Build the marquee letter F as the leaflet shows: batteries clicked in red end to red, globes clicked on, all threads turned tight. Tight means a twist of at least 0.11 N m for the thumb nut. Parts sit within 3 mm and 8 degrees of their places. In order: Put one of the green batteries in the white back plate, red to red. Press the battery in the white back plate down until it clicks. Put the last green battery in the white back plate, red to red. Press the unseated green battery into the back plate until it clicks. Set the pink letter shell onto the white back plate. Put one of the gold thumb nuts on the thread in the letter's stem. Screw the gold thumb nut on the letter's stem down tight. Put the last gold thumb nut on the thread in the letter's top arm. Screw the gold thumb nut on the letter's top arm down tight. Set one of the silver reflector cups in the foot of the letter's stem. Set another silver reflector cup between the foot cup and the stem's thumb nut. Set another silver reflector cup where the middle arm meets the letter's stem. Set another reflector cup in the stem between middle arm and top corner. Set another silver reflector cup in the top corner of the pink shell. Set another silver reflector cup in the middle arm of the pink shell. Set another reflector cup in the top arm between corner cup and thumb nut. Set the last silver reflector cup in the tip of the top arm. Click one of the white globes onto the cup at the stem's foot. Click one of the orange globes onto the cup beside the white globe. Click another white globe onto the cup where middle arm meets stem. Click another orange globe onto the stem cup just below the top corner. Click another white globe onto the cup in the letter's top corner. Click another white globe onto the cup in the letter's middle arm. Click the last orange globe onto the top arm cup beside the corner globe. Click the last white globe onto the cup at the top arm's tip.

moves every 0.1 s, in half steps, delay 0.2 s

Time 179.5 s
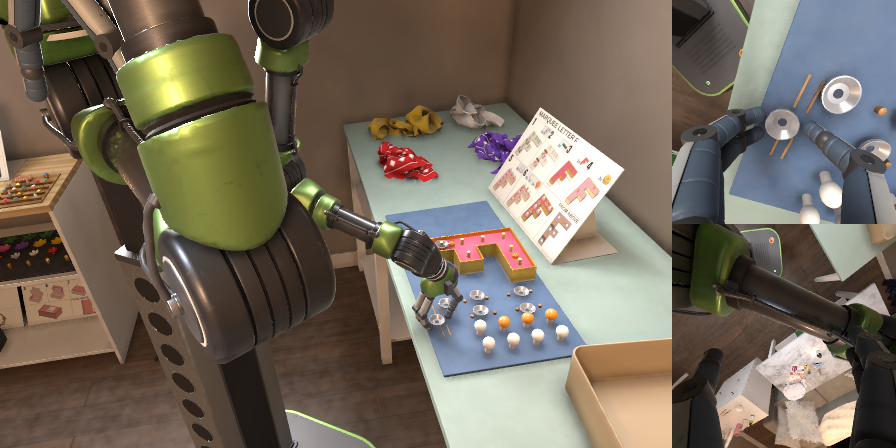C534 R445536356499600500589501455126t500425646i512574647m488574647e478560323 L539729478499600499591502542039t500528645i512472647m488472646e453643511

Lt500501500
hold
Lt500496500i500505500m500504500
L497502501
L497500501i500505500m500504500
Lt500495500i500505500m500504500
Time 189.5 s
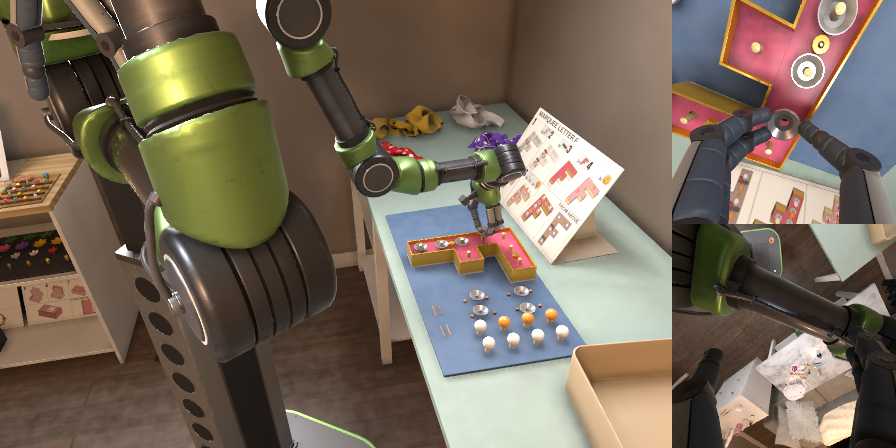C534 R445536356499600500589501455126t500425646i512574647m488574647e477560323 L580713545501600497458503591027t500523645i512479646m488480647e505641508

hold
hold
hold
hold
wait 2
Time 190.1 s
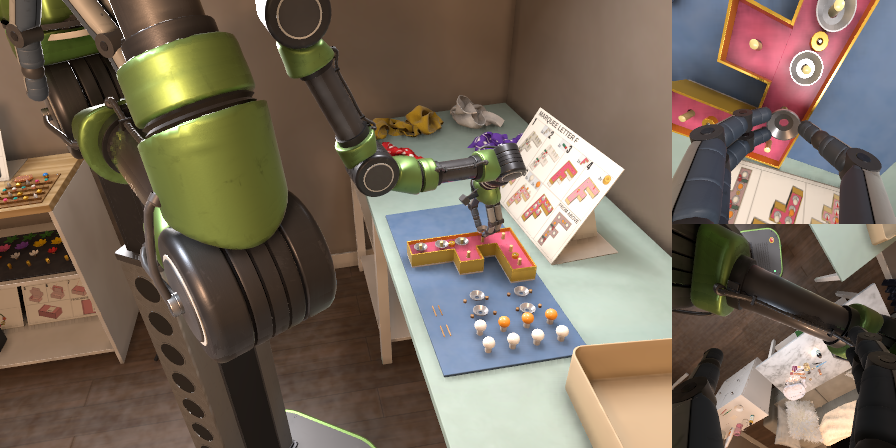C534 R445536356499600500589501455126t500425646i512574647m488574647e477560323 L580713545501600497458503591027t500523645i512479646m488480647e505641508

L498504499
L497510498
L497518498
L497520501
L497522501
L497520501
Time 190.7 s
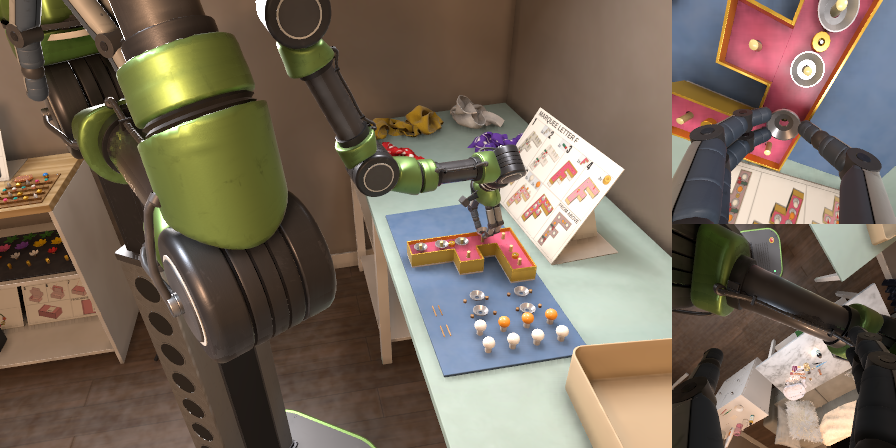C534 R445536356499600500589501455126t500425646i512574647m488574647e477560323 L580715545501600497458503591027t500523645i512479646m488480647e505641508

L499514502
hold
hold
hold
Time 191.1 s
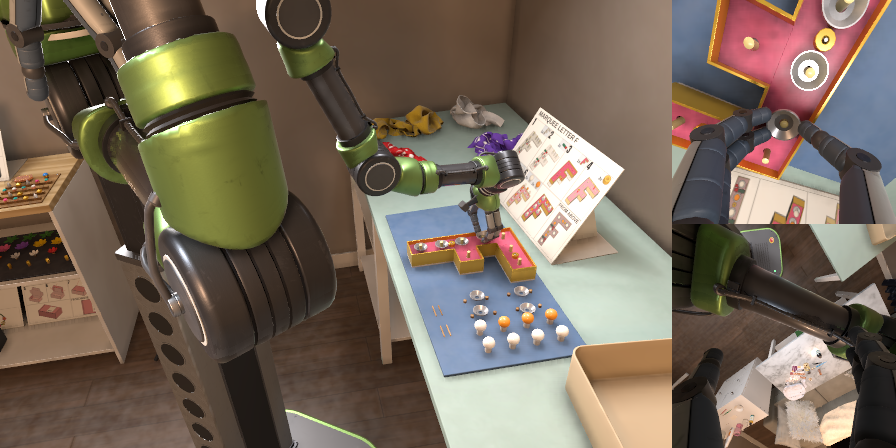C534 R445536356499600500589501455126t500425646i512574647m488574647e477560323 L580719545501600497458503591027t500523645i512479646m488480647e506640508

Lt500493499i500507498m500507498
Lt500498499i500502499m500502499
Lt500501500i500499500m500499500
L497500501t500502500i500498500m500498500
Lt500504500i500497500m500497500
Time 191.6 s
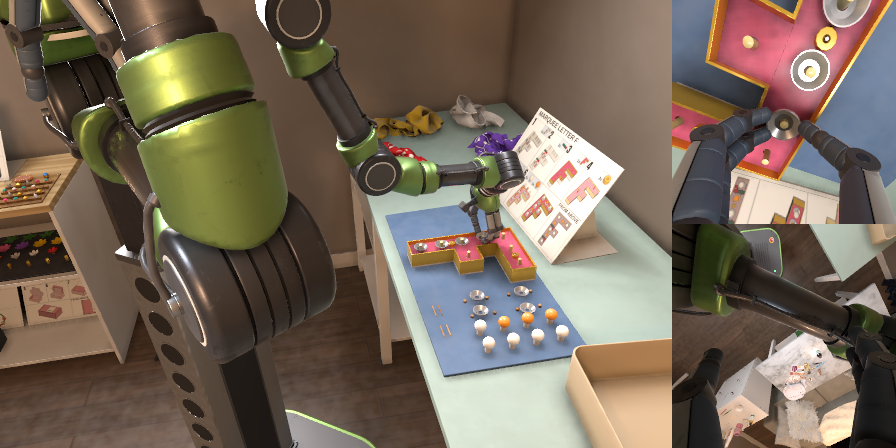C534 R445536356499600500589501455126t500425646i512574647m488574647e477560323 L580719545501600497458503591028t500524645i512478646m488479647e506640508

Li500497500m500497500
Lt500504500i500497500
Lt500505501
L498498499t500505501i500497500
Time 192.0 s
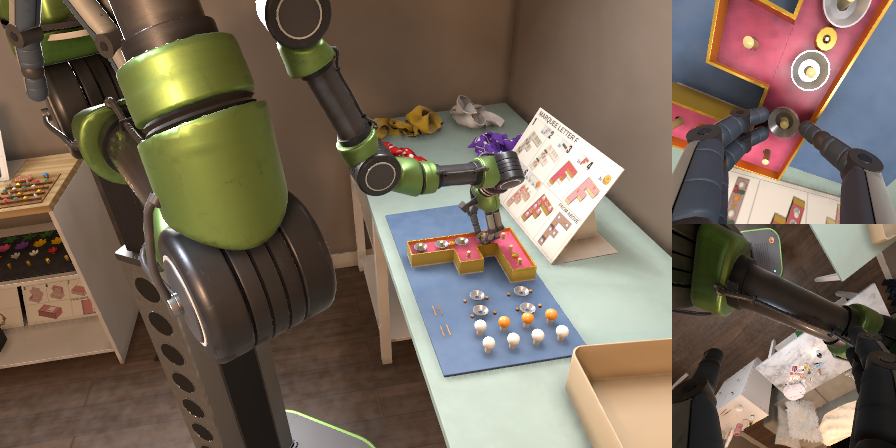C534 R445536356499600500589501455126t500425646i512574647m488574647e477560323 L580719545501600497458503591031t500524644i512476646m488476647e506640508

L497486494t500506501
L493476480i500496501
L486478444t500504501i500498501
L477486406t500499500i500499500m500498500
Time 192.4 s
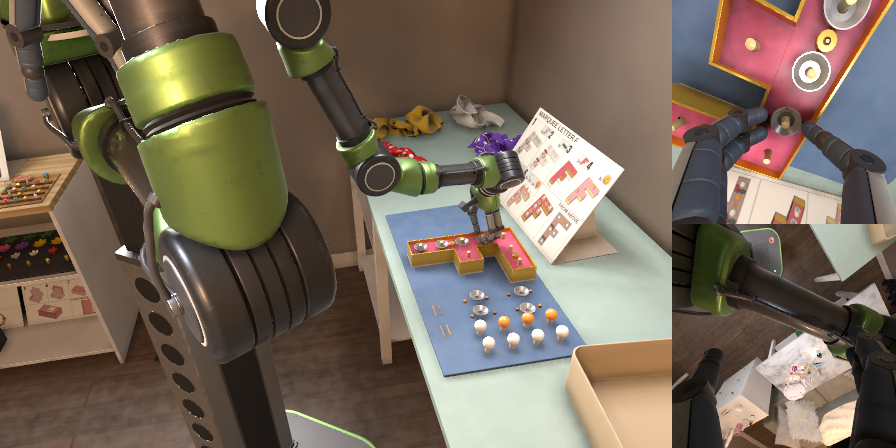C534 R445536356499600500589501455126t500425646i512574647m488574647e477560323 L580717544501600497458503591038t500529645i512474646m488475647e505641507

L472496376
L468502359m500498500
L465506351
L465508351
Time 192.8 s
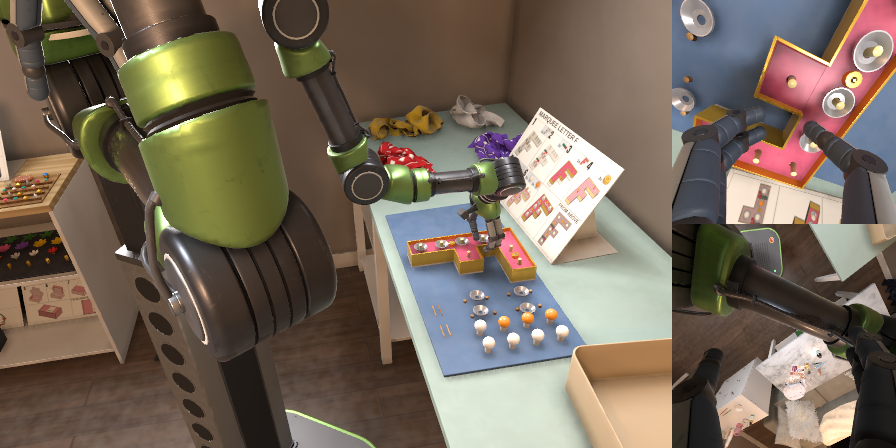C534 R445536356499600500589501455126t500425646i512574647m488574647e477560323 L575716527501600498458502591039t500529645i512473646m488474647e498643502

L465512351500500500500
L466516354
L469520365
L472524380
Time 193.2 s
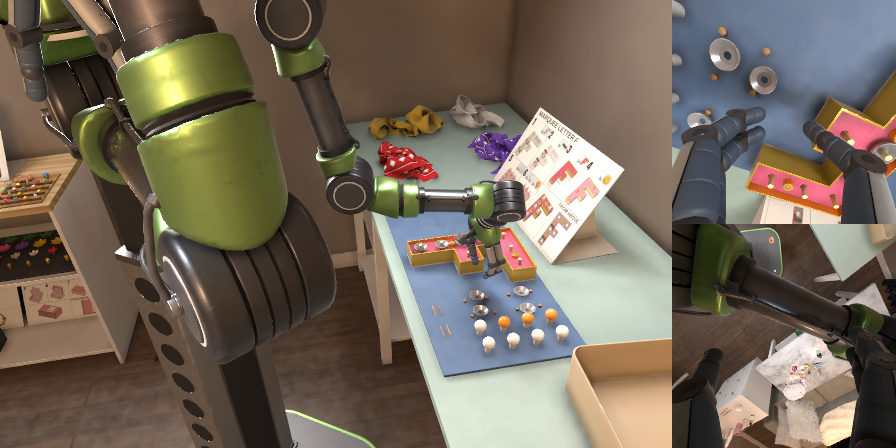C534 R445536356499600500589501455126t500425646i512574647m488574647e477560323 L570717502501600499458502591039t500529645i512473646m488473647e492645497

L479528412
L485528441
L492520470
hold
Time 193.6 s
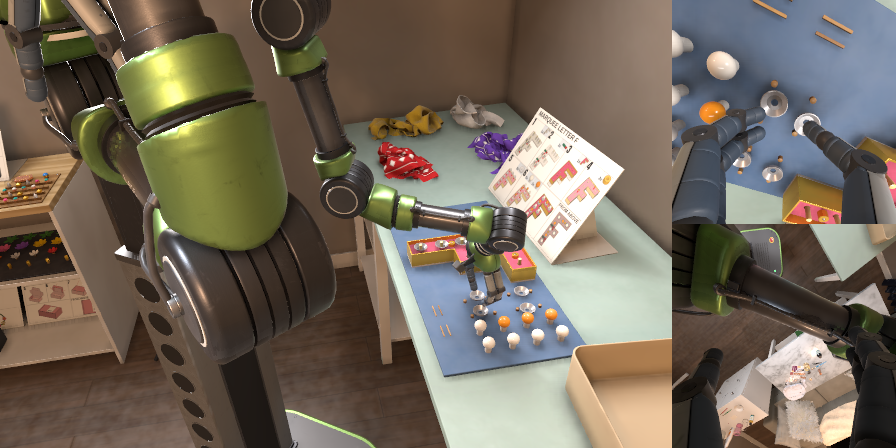C534 R445536356499600500589501455126t500425646i512574647m488574647e477560323 L566722486501600499458502591039t500529645i512473646m488473647e491645494

hold
hold
L499500502
hold
L499510502i500499500m500499499
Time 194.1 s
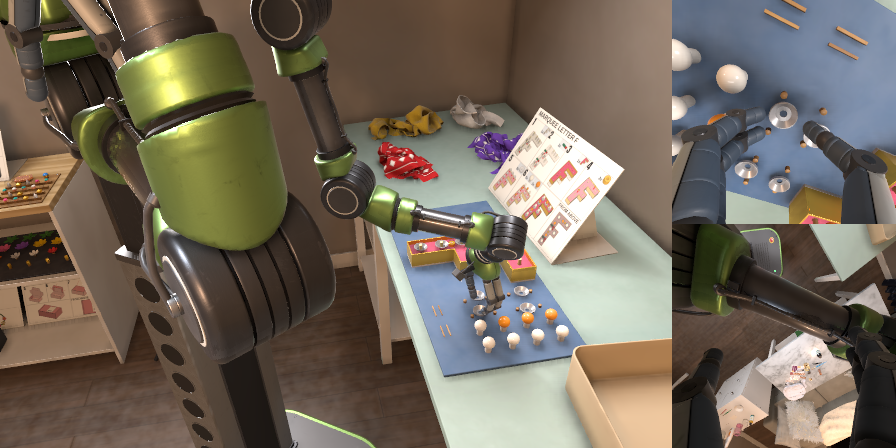C534 R445536356499600500589501455126t500425646i512574647m488574647e477560323 L565723484501600498458502591039t500529645i512473646m488473647e492644494

L499526502
L499538502m500499500
L499536502
L499526502
L499514502
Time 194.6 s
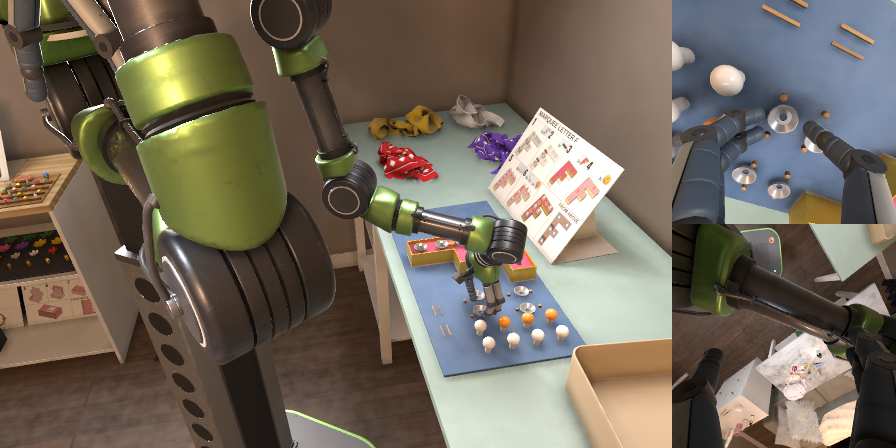C534 R445536356499600500589501455126t500425646i512574647m488574647e477560323 L565727484501600498458502591040t500529645i512472646m488472646e493644493

hold
Lt500501501
hold
hold
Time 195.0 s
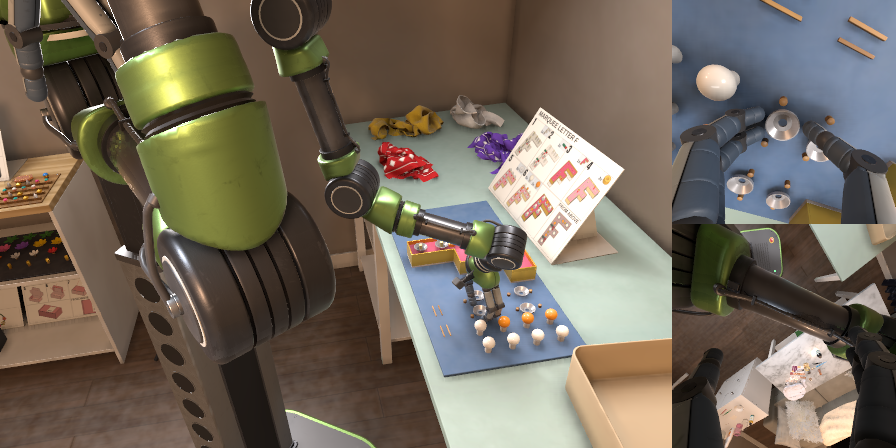C534 R445536356500600500589501455126t500425646i512574647m488574647e477560323 L565729484501600498458502591039t500528645i512472646m488472647e494644493

L499502502t500497500i500504500m500504500
Lt500496500i500505500m500505500
L499500502t500495500m500505500
L500496500i500505500m500505500
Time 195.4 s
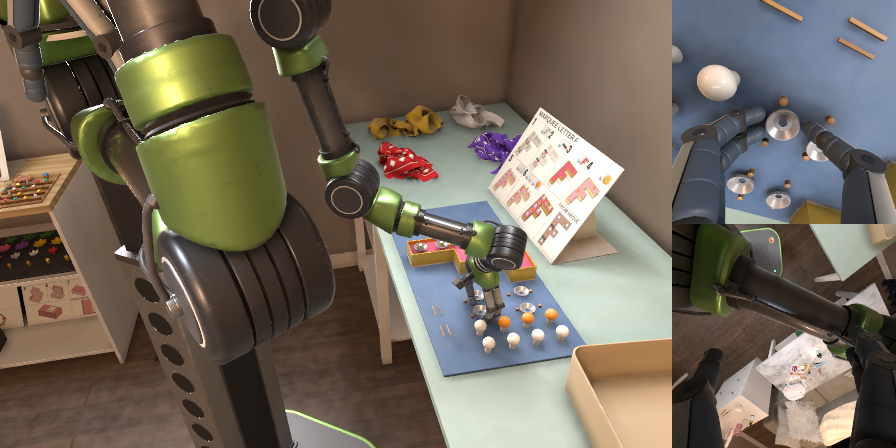C534 R445536356499600500589501455126t500425646i512574647m488574647e477560323 L565729484501600499458502591036t500528645i512475646m488475647e494644493

L500480500497502501500t500495500i500504500m500504500
L500462507499508502500t500499500i500501500m500501500
L512442532500528500500t500496499i500502499m500503499
L524434562500552500500t500492497i500505498m500506498
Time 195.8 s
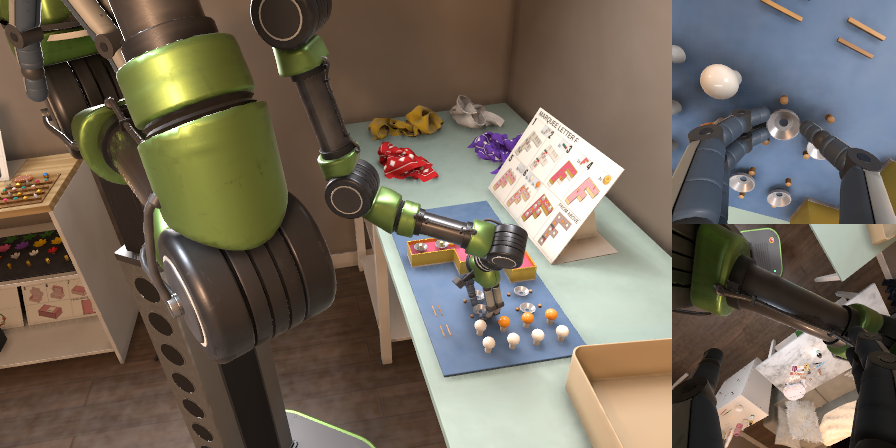C534 R445536356499600500589501455126t500425646i512574647m488574647e477560323 L565727484500600498459502591030t500525646i512477647m488478647e493644493

L539438596500570500500t500489496i500508497m500508497
L548452617500576500500i500508498
L555466630503576499500m500508498
L558476637503574499500
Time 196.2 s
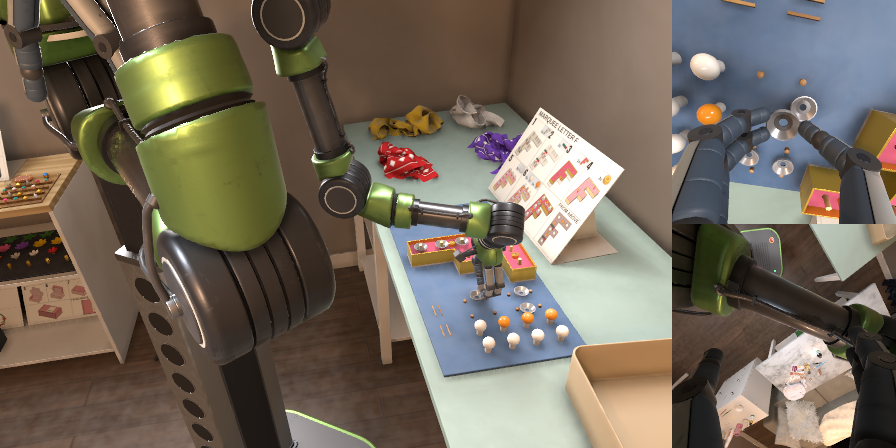C534 R445536356500600500589501455126t500425646i512574647m488574647e477560323 L571717496500600497491503600028t500523645i512478646m488479646e490645496

L557484638503570499500i500509498
L559488639501566498500t500491498
L559492639501562498500
L560494638502558497500
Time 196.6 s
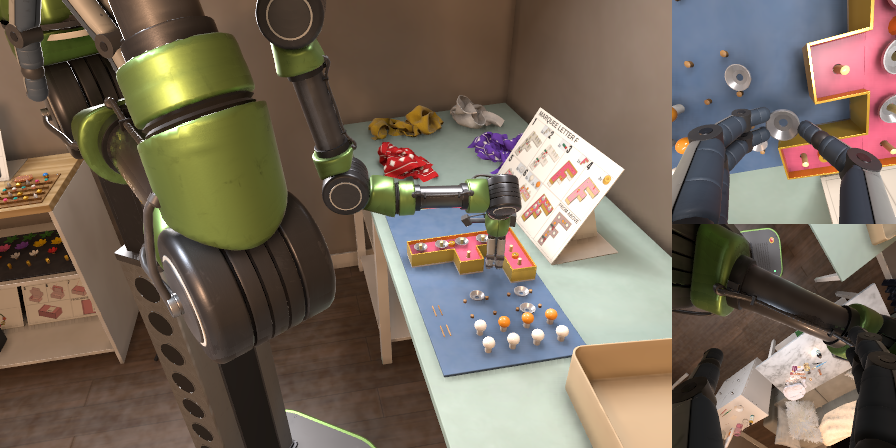C534 R445536356499600500589501455126t500425646i512574647m488574647e477560323 L581714518498600497530503595028t500523645i512478646m488479646e491645500

L554496628502550497500
L549496616502542497500
L538498591501530498500
L527498566501520498500
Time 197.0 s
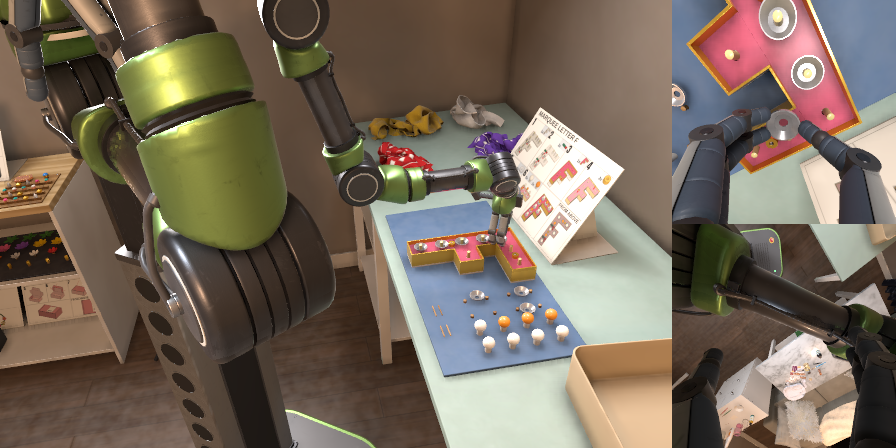C534 R445536356499600500589501455126t500425646i512574647m488574647e477560323 L591714538498600498557503582028t500523645i512478646m488479646e499643505

L515498538
L506498517501506498500
hold
hold
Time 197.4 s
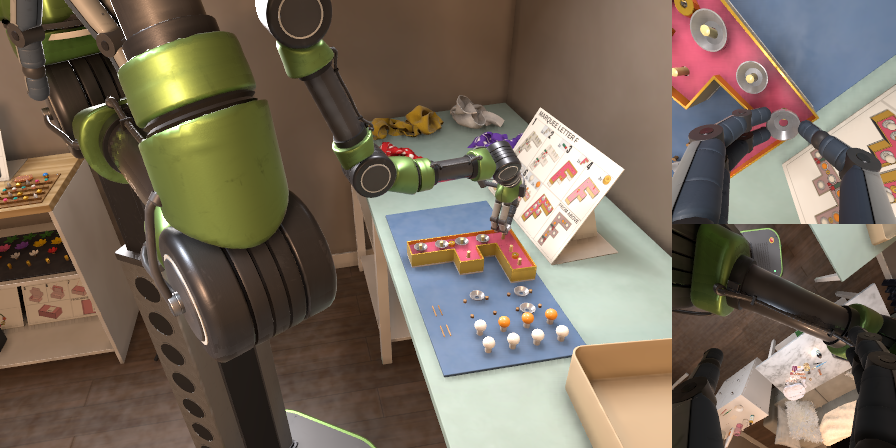C534 R445536356499600500589501455126t500425646i512574647m488574647e477560323 L595714547498600499564502577028t500523645i512478646m488479646e503641508

hold
hold
L498510499
L498522499
L497528498
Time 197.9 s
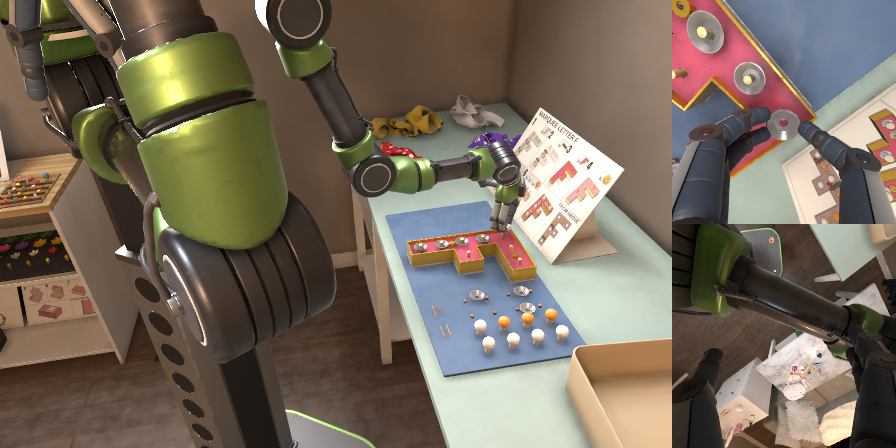C534 R445536356499600500589501455126t500425646i512574647m488574647e477560323 L595714547498600499564502576028t500523645i512478646m488479646e503641508

L498528499
L498524499
L497520501
L497514501
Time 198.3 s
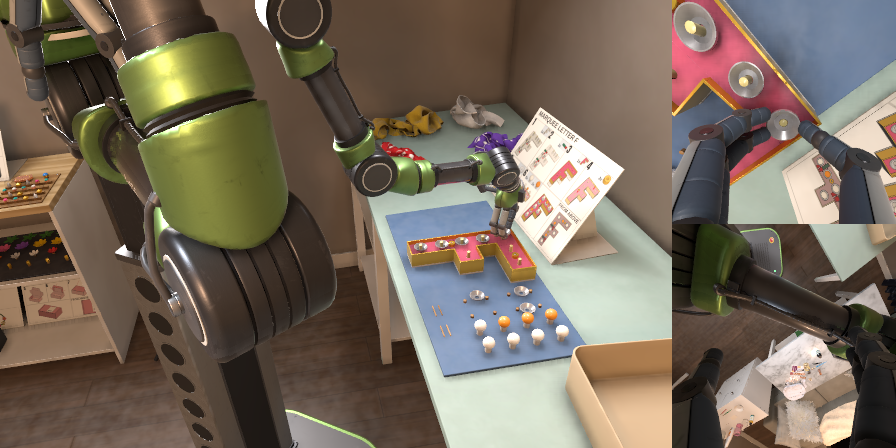C534 R445536356499600500589501455126t500425646i512574647m488574647e477560323 L594719547498600499564502576028t500523645i512478646m488479646e504641509

hold
hold
hold
hold
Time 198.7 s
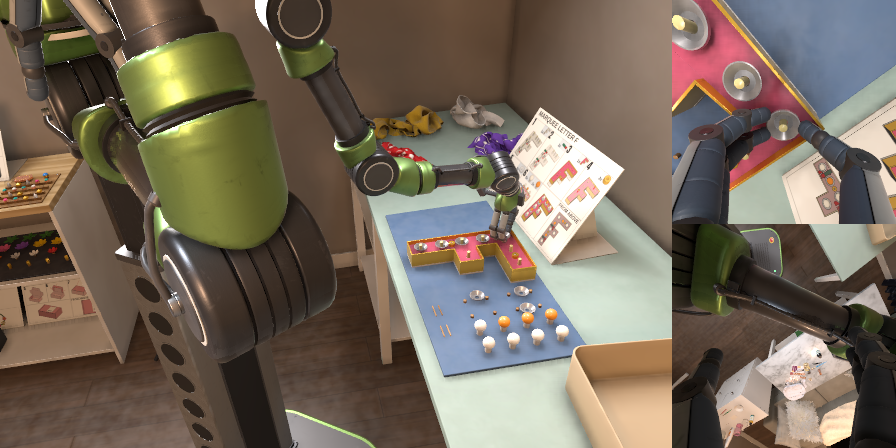C534 R445536356499600500589501455126t500425646i512574647m488574647e477560323 L594720547498600499564502576028t500524645i512478646m488479646e505641509

Lt500495499i500504499m500504499
Lt500499500i500501500m500501500
Lt500501500i500498500m500498500
Lt500503500i500497500m500497500
Lt500503500i500497500m500497500
hold
Lt500503500
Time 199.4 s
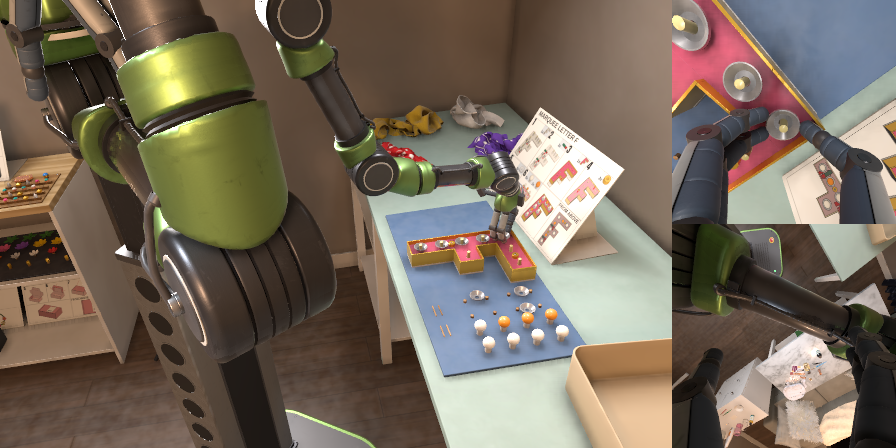C534 R445536356499600500589501455126t500425646i512574647m488574647e477560323 L594721547498600499564502577033t500525645i512475647m488476647e505641509

hold
L499488502t500503500
L499466502t500503500
L490456485498494499500t500503500
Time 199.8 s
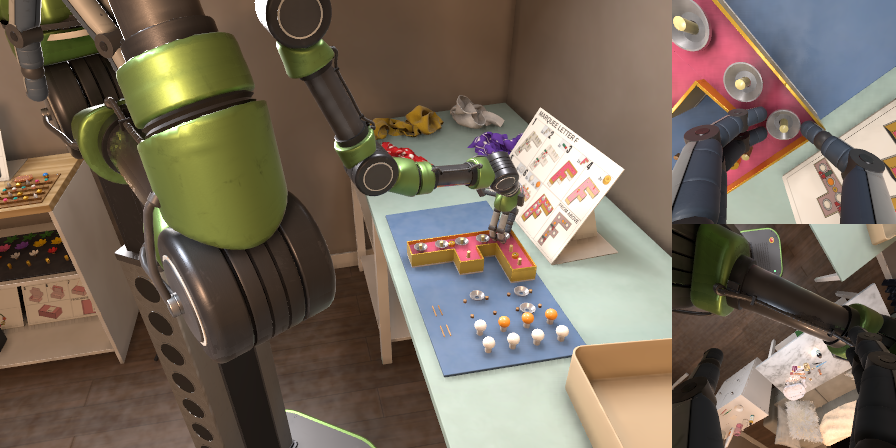C534 R445536356499600500589501455126t500425646i512574647m488574647e477560323 L594720546498600499564502577035t500527645i512474647m488475647e504641509

L475458456498482499500t500501500i500499500m500498500
L454474419498472499500
L438488391500466500500
L430500377500464500500
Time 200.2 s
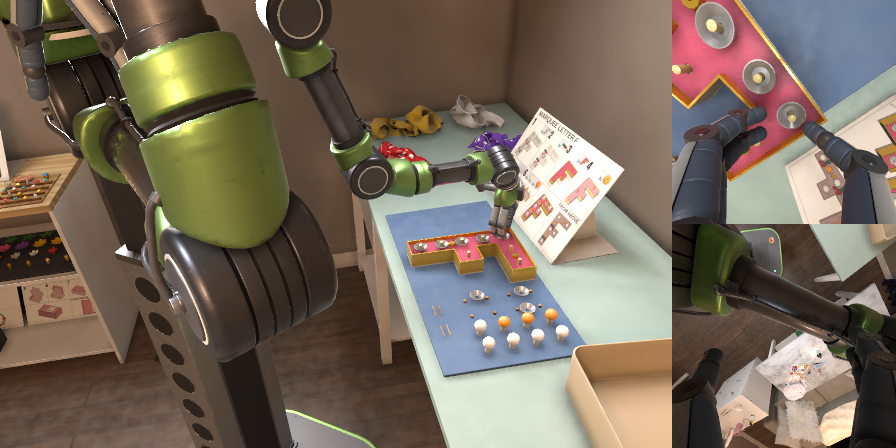C534 R445536356499600500589501455126t500425646i512574647m488574647e477560323 L591714541499600498558502581038t500529645i512474647m488474647e499643506

L427506370500464500500
L427512370500466500500t500499501
L427518370500466500500
L430526377499466502500
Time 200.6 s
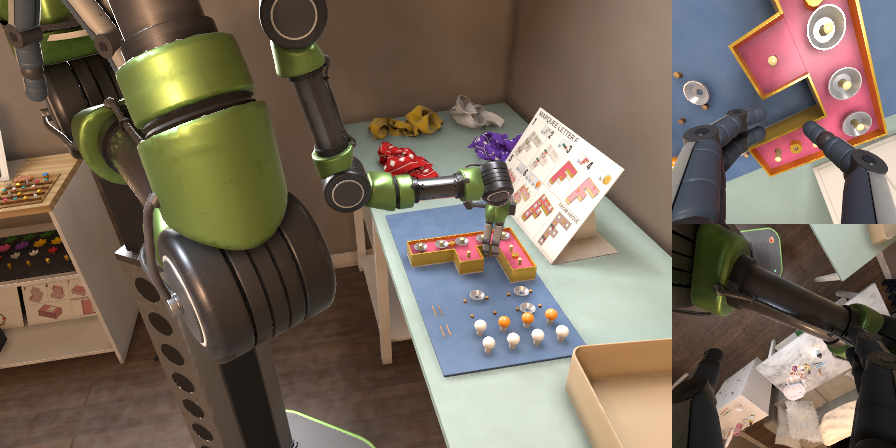C534 R445536356499600500589501455126t500425646i512574647m488574647e477560323 L580715521500600498541502591038t500528645i512473647m488473647e487645500

L436532390497468501500
L448536413497472501500
L465538441497478501500
L479532465499484502500
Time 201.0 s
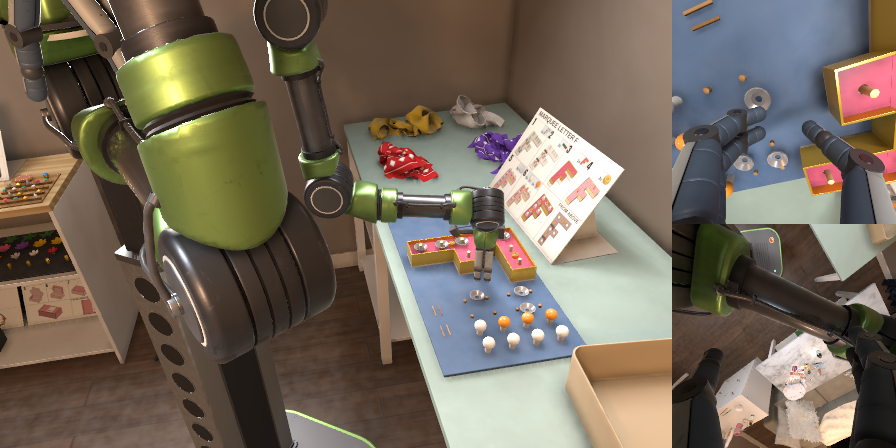C534 R445536356499600500589501455126t500425646i512574647m488574647e477560323 L569719502500600498524501597037t500528646i512473647m488473647e480646498

hold
hold
hold
hold
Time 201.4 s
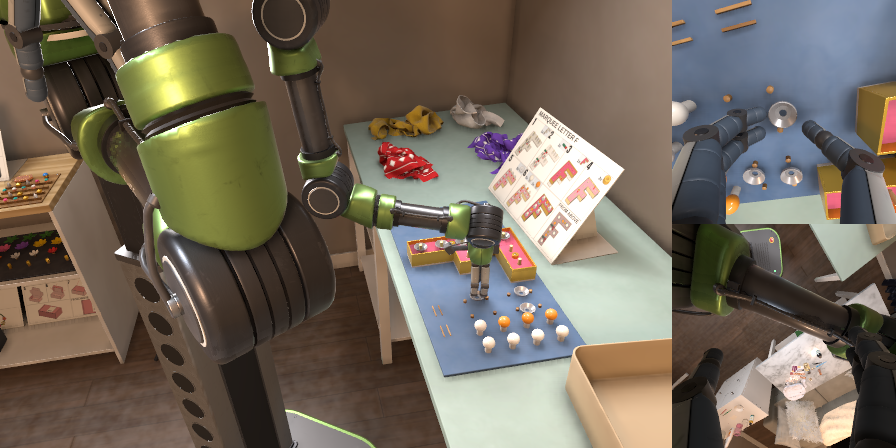C534 R445536356499600500589501455126t500425646i512574647m488574647e477560323 L566723498500600498517502598037t500528646i512473647m488473647e481646498

hold
L499518502498500499500t500501500i500499500m500499500
L499534502
L499540502
L499532502m500499500
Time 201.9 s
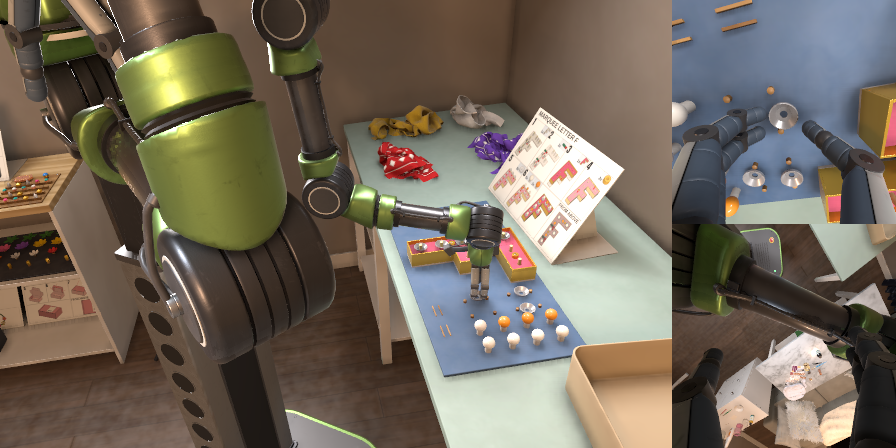C534 R445536356499600500589501455126t500425646i512574647m488574647e477560323 L566725498500600498517502598038t500528646i512473647m488473647e481646497

L499520502
hold
Lt500501500
L499504502
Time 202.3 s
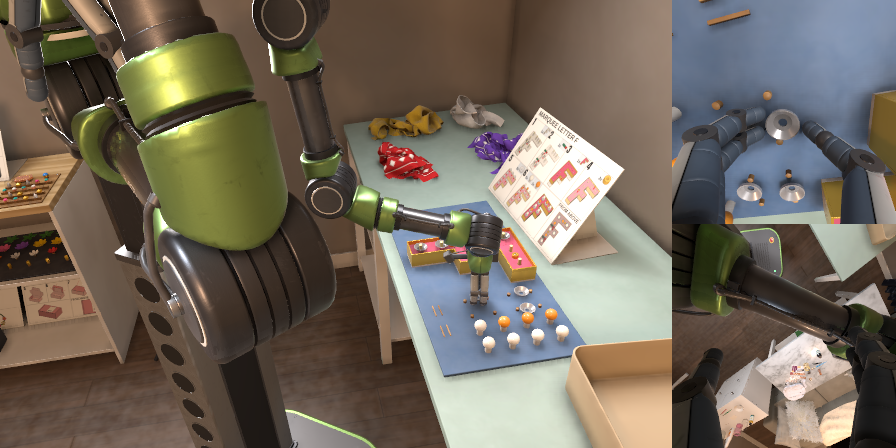C534 R445536356499600500589501455126t500425646i512574647m488574647e477560323 L566729498500600498517502598039t500528646i512473647m488472647e482646497

hold
hold
Lt500496500i500505500m500505500
L499502502
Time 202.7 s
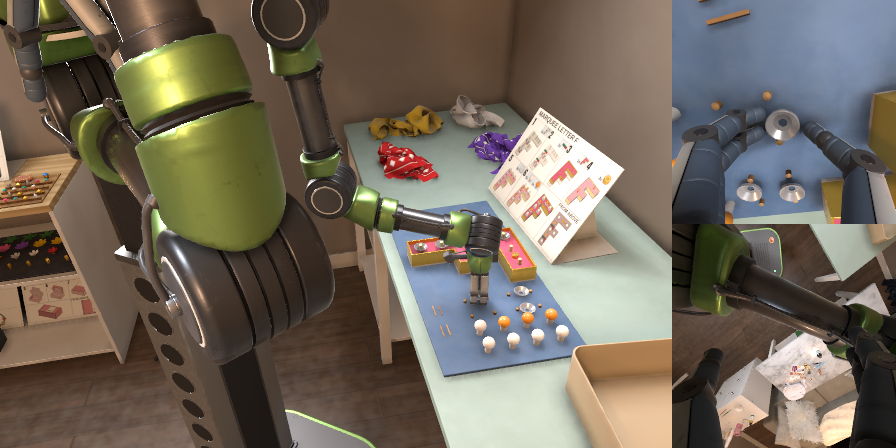C534 R445536356499600500589501455126t500425646i512574647m488574647e477560323 L566729498500600498517502598039t500528645i512473647m488472647e483646497

L499500502t500496500i500505500m500505500
L498496499t500495500i500505500m500505500
L498480499t500495500m500504500
L498460503497498501500t500499500i500501500m500501500
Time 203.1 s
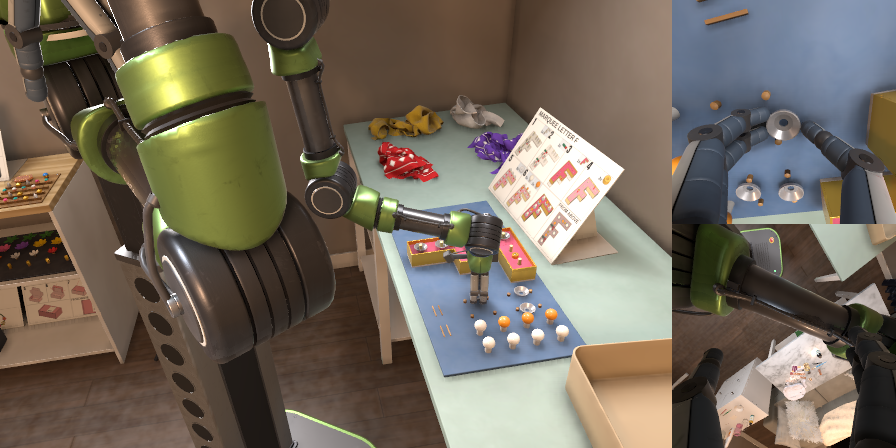C534 R445536356499600500589501455126t500425646i512574647m488574647e477560323 L566729498500600498517502598032t500526645i512477647m488477647e483646497

L498434529497490501500t500496498i500504498m500504498
L497420558500482500500t500492497i500507497m500507497
L497428595500474500500t500489496i500509497m500509497
L499446619500470500500t500490497i500508498m500508498
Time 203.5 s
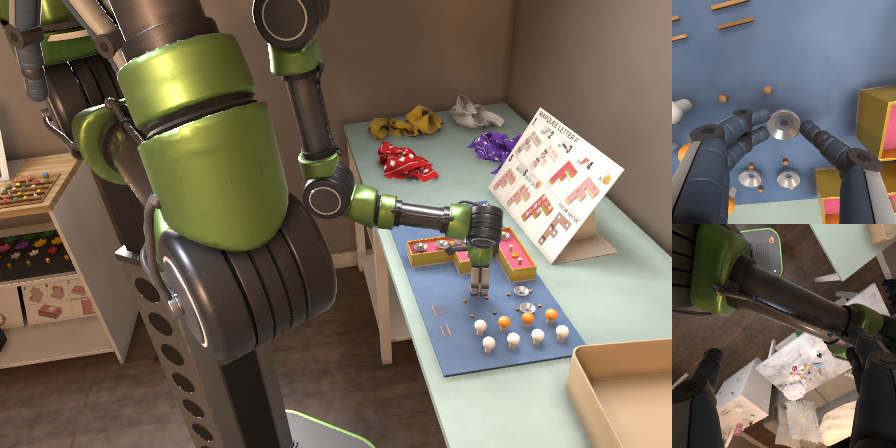C534 R445536356499600500589501455126t500425646i512574647m488574647e477560323 L566721501500600497513503599029t500525645i512479646m488479646e480646498

L500468629500470500500
L499482622502474501500
L499492598502482501500
L499496571502488501500
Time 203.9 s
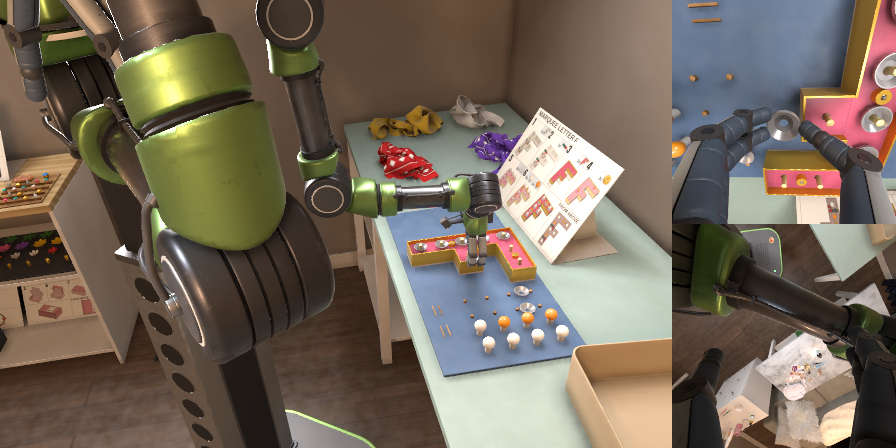C534 R445536356499600500589501455126t500425646i512574647m488574647e477560323 L567714520501600497497503600028t500524645i512479646m488479646e481646499

L497498542
hold
hold
hold
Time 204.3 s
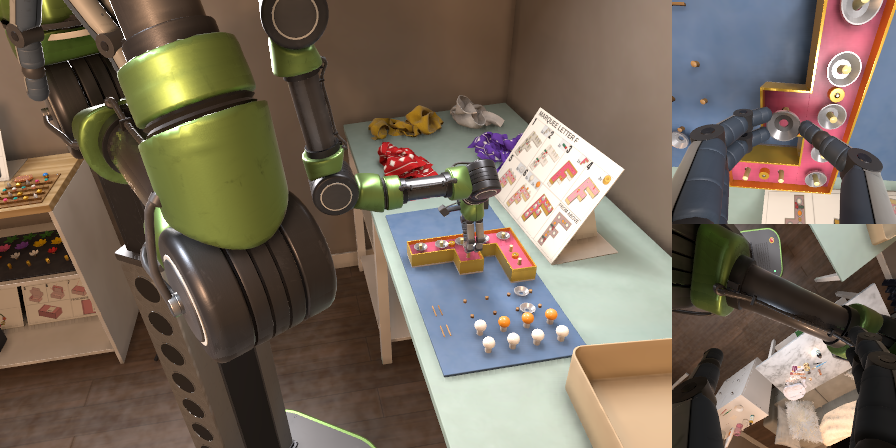C534 R445536356499600500589501455126t500425646i512574647m488574647e477560323 L567713529500600497492503600028t500524645i512479646m488479646e483646500

hold
L500508500
L498518499
L498524499
L497526501
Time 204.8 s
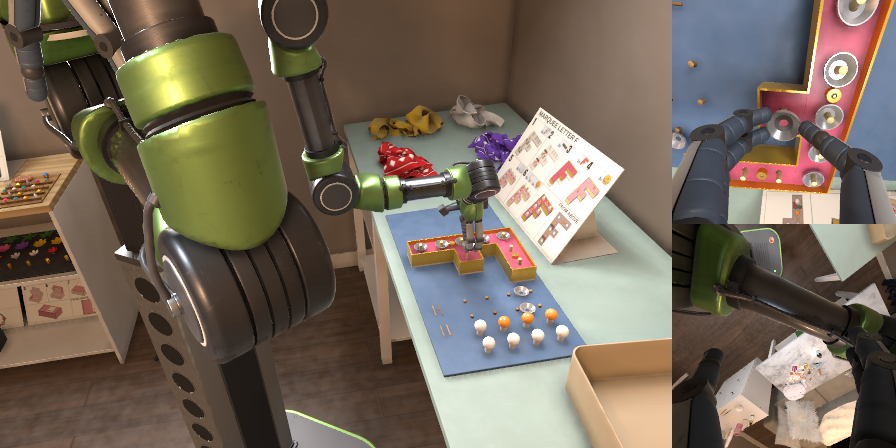C534 R445536356499600500589501455126t500425646i512574647m488574647e477560323 L567714529500600497492503600028t500524645i512479646m488479646e483646500

L499524502
L499520502
L499514502
hold
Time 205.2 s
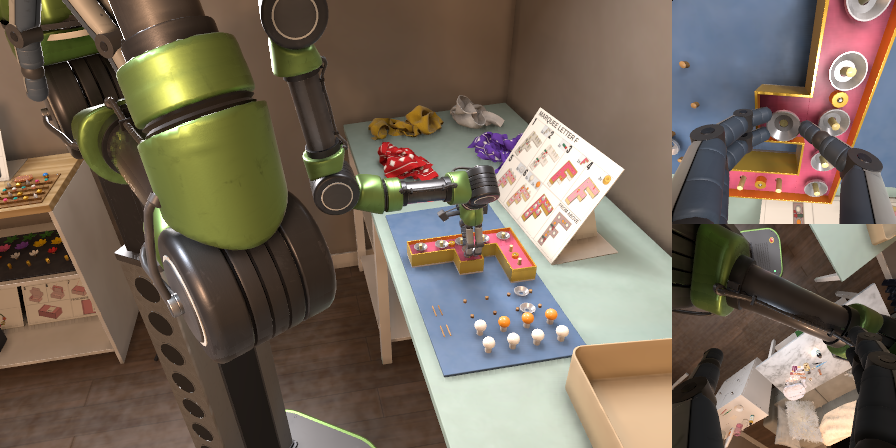C534 R445536356499600500589501455126t500425646i512574647m488574647e477560323 L567718529500600497492503600028t500524645i512479646m488479646e484646500

hold
hold
hold
Lt500495499i500504499m500504499
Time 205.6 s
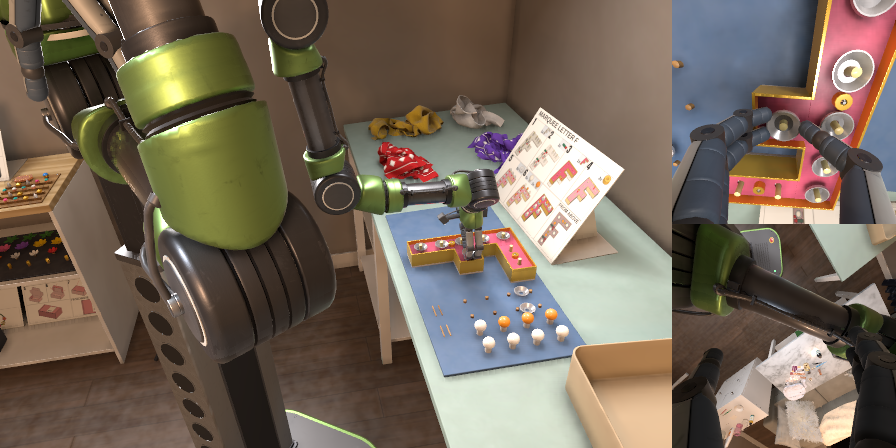C534 R445536356499600500589501455126t500425646i512574647m488574647e477560323 L567720529500600497492503600028t500524645i512479646m488479646e484646501

Lt500501500i500501500m500501500
Lt500502500i500499500m500498500
Lt500502500i500497500m500497500
Lt500502500i500497500m500497500
hold
Lt500501500
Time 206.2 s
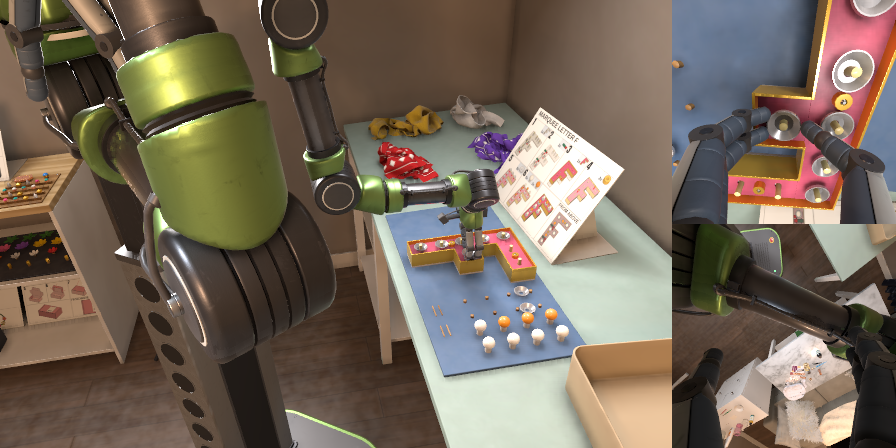C534 R445536356499600500589501455126t500425646i512574647m488574647e477560323 L567720529500600497492503600033t500527645i512477647m488477646e484646501

Lt500499500m500497500
L501492498500498500500
L503480495500492500500
L520474477500482500500
L545480450500468500500i500498500m500498500
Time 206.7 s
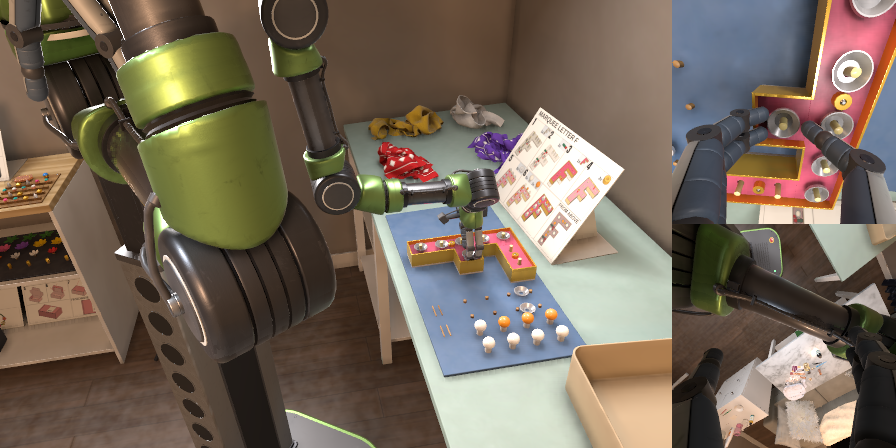C534 R445536356499600500589501455126t500425646i512574647m488574647e477560323 L567719529501600497490503600034t500527645i512476647m488475646e484646500

L570488425500456500500t500501500i500497500
L588496407500450500500
L594500400500446500500
L596500396500446500500
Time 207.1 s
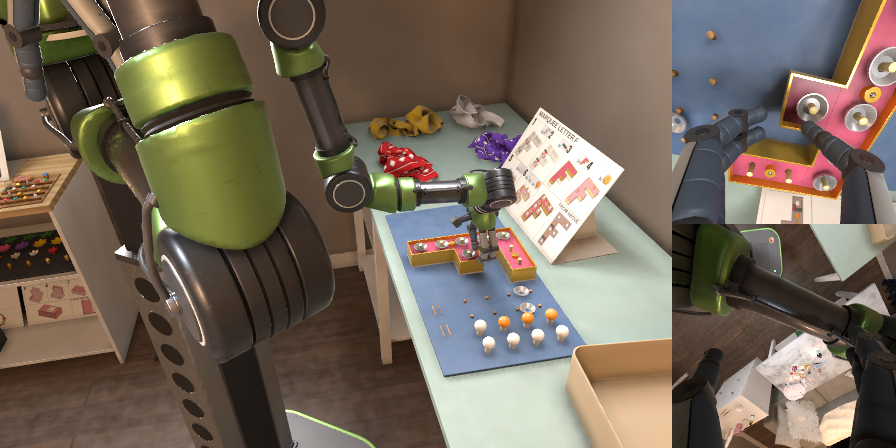C534 R445536356500600500589501455126t500425646i512574647m488574647e477560323 L576716519501600498470502595037t500527645i512474647m488473646e496644500

L587506405499448502500
L572518422499452502500
L549528447499464502500
L526534471500478500500
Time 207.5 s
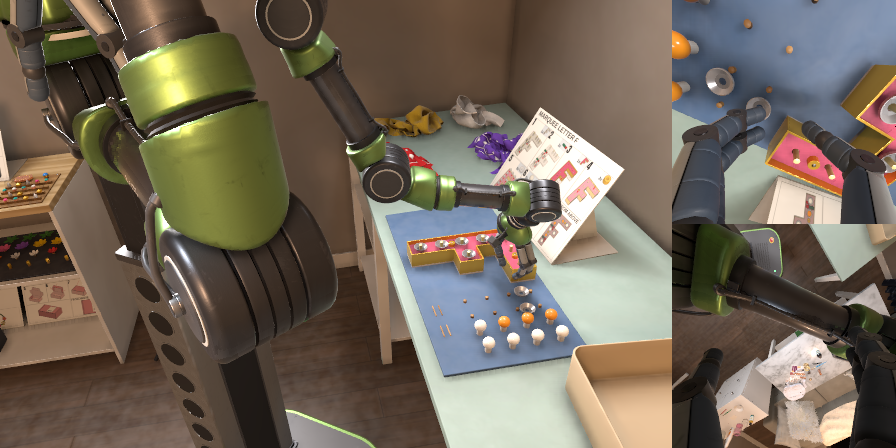C534 R445536356499600500589501455126t500425646i512574647m488574647e477560323 L591718503501600499444502583038t500527645i512473647m488473646e518636495

L509530489498490499500
L501520498
hold
hold
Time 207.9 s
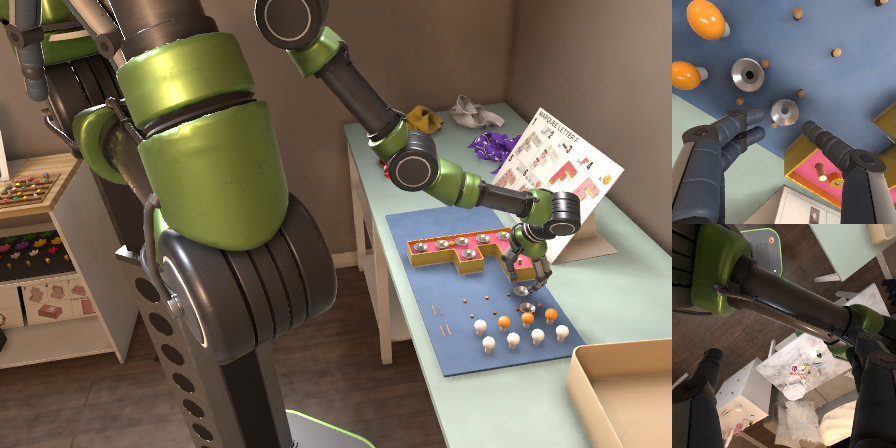C534 R445536356499600500589501455126t500425646i512574647m488574647e477560323 L594723499501600499436502577038t500527645i512473647m488473646e527630494

hold
L497498501
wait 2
L495502501500510500500t500502500i500499500m500499500
L494508503500518500500
